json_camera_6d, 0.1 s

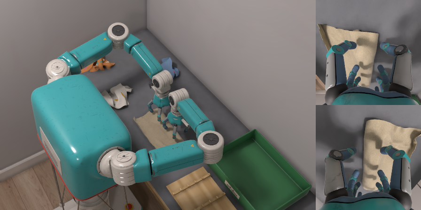R 82 109 1799, -3 65 76, -98 -16 10, 74, tips 0 -43 123, 43 0 123, 0 44 123, -44 0 123. L 16 33 1862, -2 66 75, 20 -73 65, 73, tips 0 43 123, 44 0 123, 0 -43 123, -44 0 123. Base. Camera 1484, 2 -65 -76
{"right": {"position": [0.082, 0.109, 1.799], "rotation": [-0.186, 0.746, -0.640, -0.982, -0.159, 0.100], "gripper": 0.074, "thumb": [0.000, -0.043, 0.123], "index": [0.043, 0.000, 0.123], "middle": [0.000, 0.044, 0.123], "ring": [-0.044, 0.000, 0.123]}, "left": {"position": [0.016, 0.033, 1.862], "rotation": [-0.980, -0.160, 0.116, 0.197, -0.734, 0.649], "gripper": 0.073, "thumb": [0.000, 0.043, 0.123], "index": [0.044, 0.000, 0.123], "middle": [0.000, -0.043, 0.123], "ring": [-0.044, 0.000, 0.123]}, "base": [0.000, 0.000, 0.000]}

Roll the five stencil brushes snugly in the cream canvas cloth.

{"right": {"position": [0.083, 0.107, 1.800], "rotation": [-0.186, 0.747, -0.638, -0.982, -0.158, 0.102], "gripper": 0.074, "thumb": [0.000, -0.044, 0.123], "index": [0.043, 0.000, 0.123], "middle": [0.000, 0.043, 0.123], "ring": [-0.044, 0.000, 0.123]}, "left": {"position": [0.017, 0.033, 1.862], "rotation": [-0.980, -0.159, 0.118, 0.197, -0.735, 0.648], "gripper": 0.073, "thumb": [0.000, 0.043, 0.123], "index": [0.044, 0.000, 0.123], "middle": [0.000, -0.044, 0.123], "ring": [-0.044, 0.000, 0.123]}, "base": [0.000, 0.000, 0.000]}
